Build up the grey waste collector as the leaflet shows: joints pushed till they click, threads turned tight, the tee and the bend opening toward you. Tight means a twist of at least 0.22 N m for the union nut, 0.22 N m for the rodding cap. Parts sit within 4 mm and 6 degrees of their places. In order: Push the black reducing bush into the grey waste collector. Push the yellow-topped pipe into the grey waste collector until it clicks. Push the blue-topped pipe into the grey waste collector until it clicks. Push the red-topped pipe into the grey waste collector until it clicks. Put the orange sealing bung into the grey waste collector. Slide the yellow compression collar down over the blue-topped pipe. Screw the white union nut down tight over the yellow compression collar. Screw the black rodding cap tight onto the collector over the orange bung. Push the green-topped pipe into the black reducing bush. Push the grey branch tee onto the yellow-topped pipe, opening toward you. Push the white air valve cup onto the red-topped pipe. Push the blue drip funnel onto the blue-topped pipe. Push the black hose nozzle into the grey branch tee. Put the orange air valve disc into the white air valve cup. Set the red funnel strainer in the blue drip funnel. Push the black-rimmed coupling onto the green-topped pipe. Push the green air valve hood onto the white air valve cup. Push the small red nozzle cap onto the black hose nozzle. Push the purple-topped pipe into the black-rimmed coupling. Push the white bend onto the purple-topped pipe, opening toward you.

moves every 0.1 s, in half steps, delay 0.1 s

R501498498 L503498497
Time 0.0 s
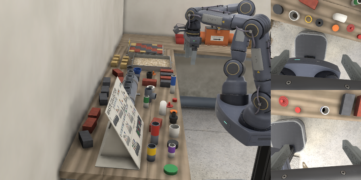C523 R588642751500600500490500600110e659567723 L575625654500600500490500599110e633568601

R501492498 L503494497
R503480497e500482500 L503480500e500482500
R504464498e501464498 L503464500e500464500
R504450498e501456498 L504450498e500454500
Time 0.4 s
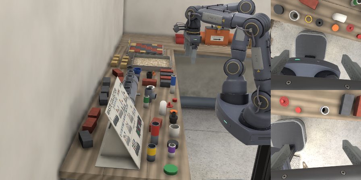C523 R587639751500600500490500600110e659566723 L575622654500600500490500599110e633567601

R504446498e503456500 L503446497e500456500
R503450497e502456501 L503450497e500456500
R501456498e500456500 L501458498e500456500
R501468498e497456500 L501468498e500456500
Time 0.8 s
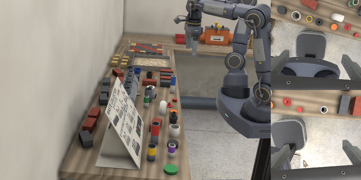C523 R588629751500600500490500600110e659557723 L575612654500600500490500599110e633557601

R501482498e497472500 L503482500e500472500
hold
hold
hold
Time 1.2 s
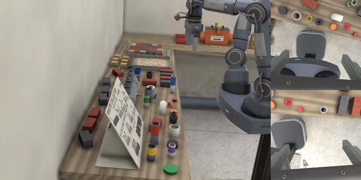C523 R587626751500600500490500600110e659551723 L575609654500600500490500599110e632551601

hold
L503498497
B505495496
B515486489
B527476481
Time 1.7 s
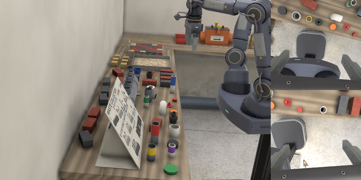C523 R588625752500600500491500600110e658551723 L574608655500600500491500600110e632551602

B536468474
B541463470
B544459467
B543460468
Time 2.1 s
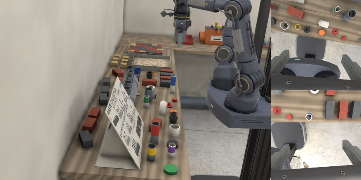C523 R578625771500600500499500600110e649551735 L557609675500600500498500600110e614551615

B538465471
B530473477
B520482485
hold
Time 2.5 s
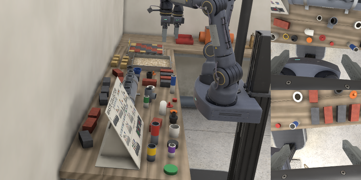C523 R571626791500600499506501600110e639551750 L543609697501600499506501600110e593551634

hold
hold
hold
hold
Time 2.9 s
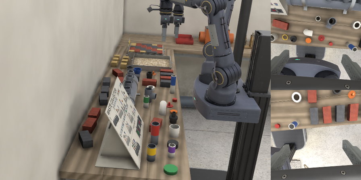C523 R572625791500600500507500600110e638551751 L543608697500600500507500600110e591551636

hold
hold
hold
R493514505 L500506484
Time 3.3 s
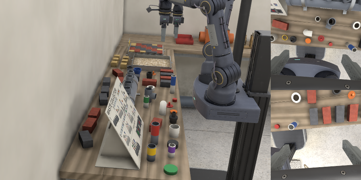C523 R571625791500600500507500600110e637551752 L543609698500600500507500600110e591551636

R483534517502500501492 L500516470500500500497
R469558529 L497526452
R458576538500500500484 L496534435500500500493
R452586543 L490546414
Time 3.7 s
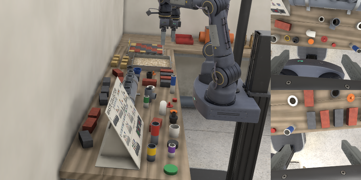C523 R566635796500600500507500600099e632551756 L542613691500600500507500600110e592551632

R449592546502500501491 L488558396502500501492
R449592546 L488562386
R451594547502500501490 L491562383500500500495
R451592547 L491562386
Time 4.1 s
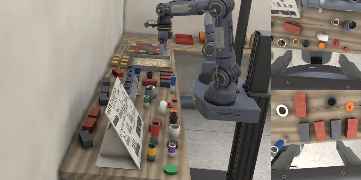C523 R555654806500600500507500600078e615556768 L539625669500600501507499600093e597550620

R449594549502500501492 L488562386500500500494
R448596547 L490564384
R450594544502500501493 L490562387499500502493
R453596544 L490562384
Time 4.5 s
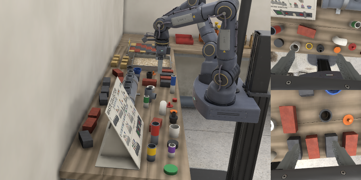C523 R544675816500600500507500600061e598567780 L537639645500600501507499600081e601551611

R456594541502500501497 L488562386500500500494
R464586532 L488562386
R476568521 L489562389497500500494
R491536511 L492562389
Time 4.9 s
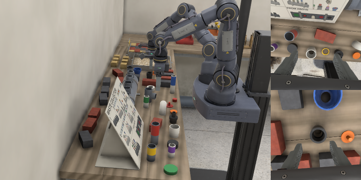C523 R536695824500600500507500600057e585583789 L534653622500600501507499600068e600552608

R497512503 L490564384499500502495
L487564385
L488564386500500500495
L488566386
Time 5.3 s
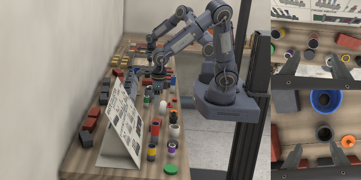C523 R535698825500600500507500600057e583587790 L532667598500600500507500600058e592555606

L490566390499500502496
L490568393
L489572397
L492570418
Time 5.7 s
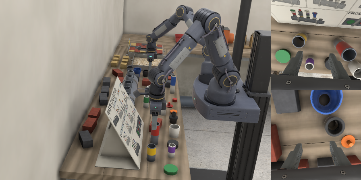C523 R535698825500600500507500600057e583587790 L529681574500600500507500600054e579563599

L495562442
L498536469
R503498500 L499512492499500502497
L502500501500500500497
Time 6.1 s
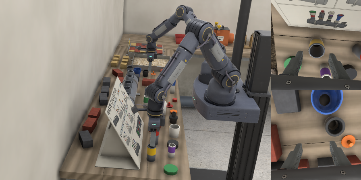C523 R535698825500600500507500600057e583587790 L528692564500600500507500600054e571573591

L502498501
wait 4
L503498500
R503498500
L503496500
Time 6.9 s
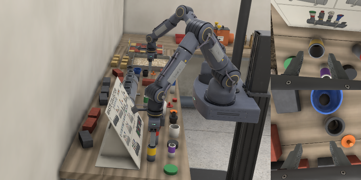C523 R535698825500600500507500600057e583587790 L528692564500600500507500600051e570573591

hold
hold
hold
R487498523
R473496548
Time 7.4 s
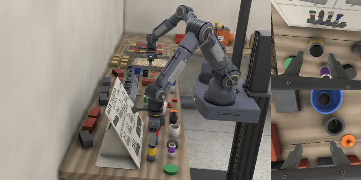C523 R535698825500600500507500600057e583587790 L528692564500600500507500600051e571573591

R468498557
R472500553
R485500529
R495498509
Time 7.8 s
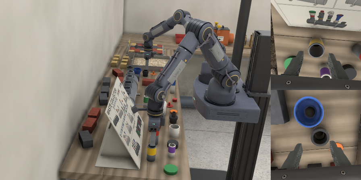C523 R529697836500600500507500600057e580596794 L528692564500600500507500600051e571573591

hold
hold
R502522501
R500544503
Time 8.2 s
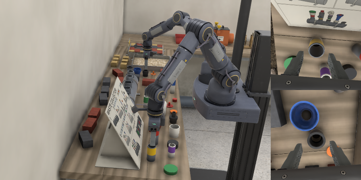C523 R528697837500600500507500600057e579597794 L528692564500600500507500600051e571573591

R502554501
R500546500
R503526500
R503508500
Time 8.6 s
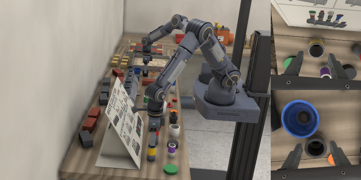C523 R528707837500600500507500600057e577604796 L528692564500600500507500600051e571573591

hold
R501498498500500500460
R501498498500500500460
R501498498500500500460
hold
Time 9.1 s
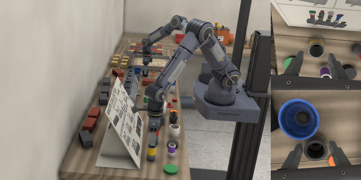C523 R528709837500600500507500600057e577604796 L528692564500600500507500600051e571573591

hold
R500498500500500500460
R500498500500500500490
R501498498500500500490
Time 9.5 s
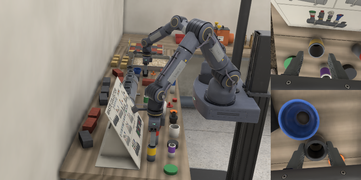C523 R528709837500600500507500600043e577604796 L528692564500600500507500600051e571573591

R501498498500500500490
hold
hold
hold
R503498500
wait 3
R501470498
R501436498
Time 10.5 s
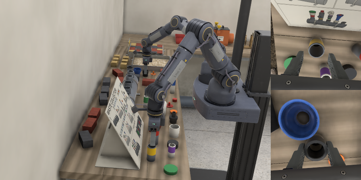C523 R528708837500600500507500600043e577605796 L528692564500600500507500600051e571573591

R501402496
R501388490
R497376479
R493382462
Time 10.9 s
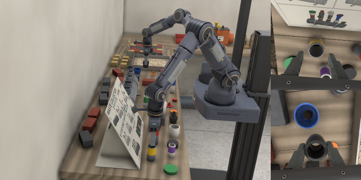C523 R527688836500600501507499600043e580593792 L528692564500600500507500600051e571573591

R486388443e525434463
R482402423
R481426406
R476442391
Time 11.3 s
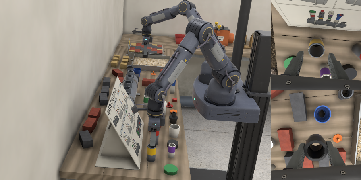C523 R524666823500600501507499600043e585579785 L528692564500600500507500600051e571573591

R473464383
R471482381
R471494379
R472498377
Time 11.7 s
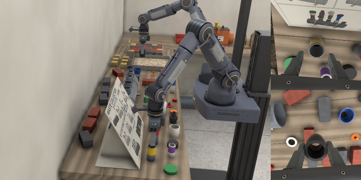C523 R518659798500600501507499600043e586570775 L528692564500600500507500600051e571573591

R474500376
R473500380499500502500
R472500377
R471500379
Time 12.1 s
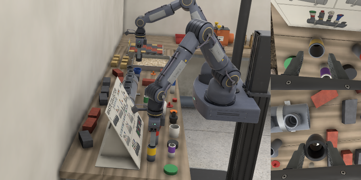C523 R512660771500600500507500600043e583567767 L528692564500600500507500600051e571573591

R471500379
R471500376
R472502374
R473504380
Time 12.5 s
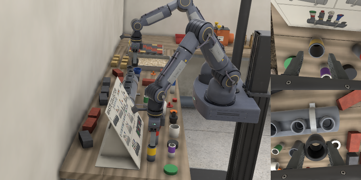C523 R506660745500600500507500600043e576567758 L528692564500600500507500600051e571573591

R473508383
R474514384
R480524402e457528455
R484530430
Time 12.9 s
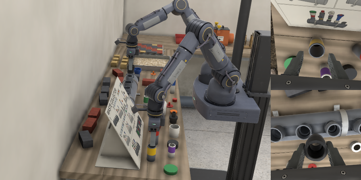C523 R500663720500600500507500600043e568570746 L528692564500600500507500600051e571573591

R492522464
R498508490
hold
hold
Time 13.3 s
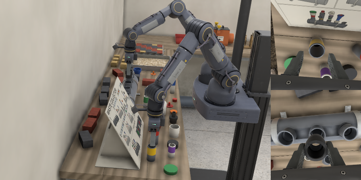C523 R498667713500600500507500600043e563574741 L528692564500600500507500600051e571573591

hold
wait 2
R503496505
hold
R503498503
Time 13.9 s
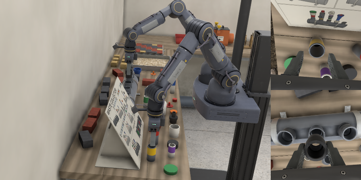C523 R498666713500600500507500600043e563574741 L528692564500600500507500600051e571573591

hold
hold
R500516503 L500520503
R499534504 L498540506
R499538504 L500552506
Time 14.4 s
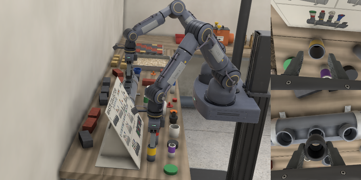C523 R498669713500600500507500600043e563574741 L528695564500600500507500600051e570574591

R500532503 L500552503
R502530501 L502548501
R503530500 L502540501
R502526501 L502522501
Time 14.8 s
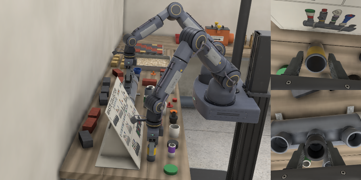C523 R497676714500600500507500600044e560577741 L528706564500600500507500600051e564581588

R502522501 L502506501
R502522501
R502528501
R502536501
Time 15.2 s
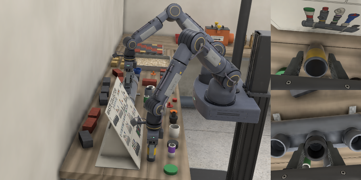C523 R497680714500600500507500600043e558579740 L528708564500600500507500600051e563583587

R502544501
R502546501
R502542501
R502524501
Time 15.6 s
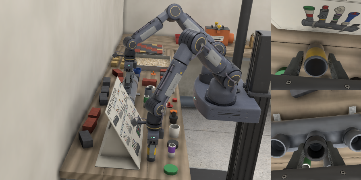C523 R497680714499600500507500600043e558580740 L528708564500600500507500600051e563583588

R502506501500500500513 L499498502500500500460
R502502501 L499496502500500500460
R502500501 L502496501500500500460
hold
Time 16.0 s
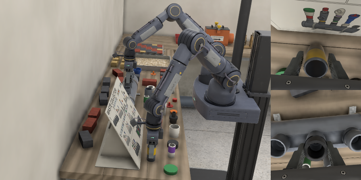C523 R497680714499600500507500600046e558579740 L527708564500600500507500600050e563583587

L504498501499500502460
R504498501 L504498501499500502490
L503498503500500500490
L502498501500500500490
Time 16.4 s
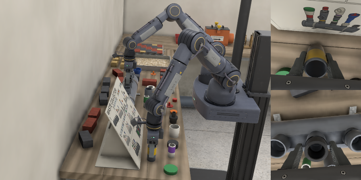C523 R497680713500600500507500600056e558579740 L528708564500600500507500600039e563583588

hold
hold
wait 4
R503470503 L502470501
R507440504 L500438503
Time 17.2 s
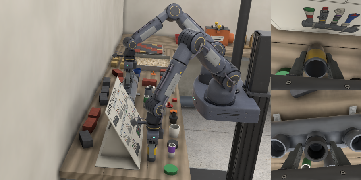C523 R497680713500600500507500600056e558579740 L528708564500600500507500600039e563583588

R525416514 L499404510
R547414528500500500497 L500388521
R572436545 L494388540
R591464557 L487396560
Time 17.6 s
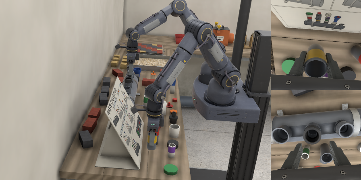C523 R502665716499600500507500600056e567570744 L527690566500600500507500600039e572571593

R600488564 L481412582
R602502566500500497496 L478428598
R603514564 L476448609
R603520564 L473458615
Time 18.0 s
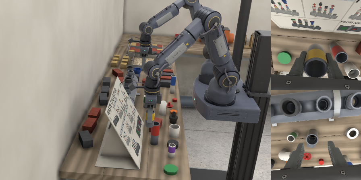C523 R522661729500600500507500600049e584560753 L523671582500600500507500600039e580561602

R600522562500500500500 L473470618
R602522563500500500497 L472478622e486492546
R600524562 L473482618
R600528562 L472482619
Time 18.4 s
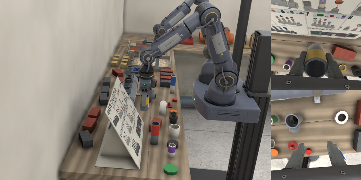C523 R543665742500600500507500600046e600555759 L517664607500600500507500600039e580558610

R599532560 L472482619
R596536558 L471484621
R578542545 L471484621
R557542532501500498497 L471482621
